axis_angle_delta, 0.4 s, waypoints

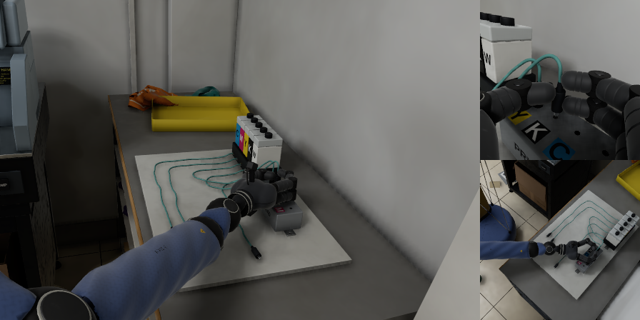R 1037 191 99, 76 64 -5, 65 -76 6, 6, tips 0 -16 158, 15 10 159, -15 13 160. Base. Camera 599 -710 620, 31 85 -44, 95 -31 7

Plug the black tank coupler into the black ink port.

position: 0.0 0.0 -0.6; rotation: 0.92 -0.33 -0.22 0.1; gripper: 0.0; thumb: 0.0 0.5 -0.3; index: 0.0 -0.3 -0.2; middle: 0.0 -0.5 -0.2
base: 0.0 0.0 0.0
